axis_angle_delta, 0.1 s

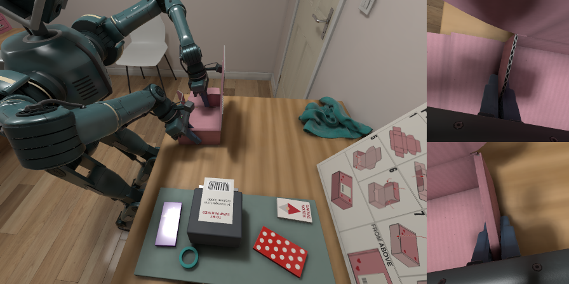R 478 -102 28, 57 3 -82, 4 -100 -1, 9. L 485 110 21, 22 0 -98, 0 -100 0, 3. Base. Camera 589 -575 539, -8 67 -74, 100 10 -2

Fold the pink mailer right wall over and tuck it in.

right position: 0.2 0.1 -1.7; rotation: 0.32 -0.12 -0.94 1.0; gripper: 0.8
left position: -0.1 -0.2 -0.2; rotation: -0.41 0.60 -0.69 0.7; gripper: 0.5
base: 0.0 0.0 0.0
